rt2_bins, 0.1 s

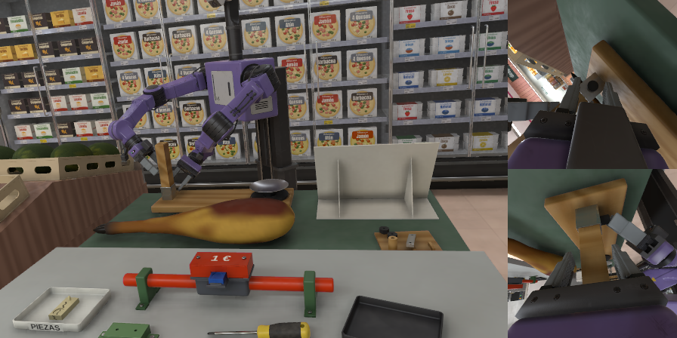R 487 75 958, -47 45 -76, -69 -73 0, 69. L 425 54 870, 81 22 -54, -57 51 -65, 44. Base. Camera 931 1585 1383, -48 -83 -29, -85 52 -9

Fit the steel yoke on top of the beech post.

0 131 121 140 128 128 126 67 119 137 134 128 130 130 137 128 128 128
